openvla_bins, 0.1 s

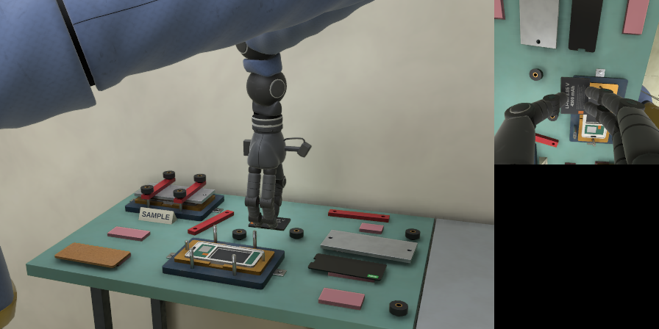R 45 100 1229, 3 95 32, -35 31 -89, 30, tips 0 -28 177, 15 25 179, -15 25 179. Base. Camera 1376, -2 -95 -31

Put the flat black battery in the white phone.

112 132 122 128 129 129 25 128 128 128 128 128 128 128 128 128 128 128 128
